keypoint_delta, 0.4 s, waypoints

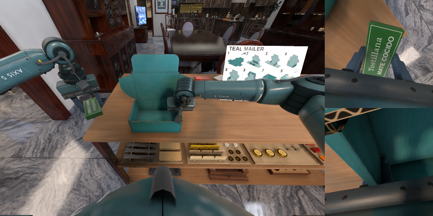R 77 386 396, 0 92 40, -100 1 0, 9. L -289 291 335, -1 100 2, -84 1 -55, 55. Base. Head 0 42. Camera 1225, 0 67 75, 100 0 0

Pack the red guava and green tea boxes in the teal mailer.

R456504535498500502507500503 L502499479507500506496500487 B500500500
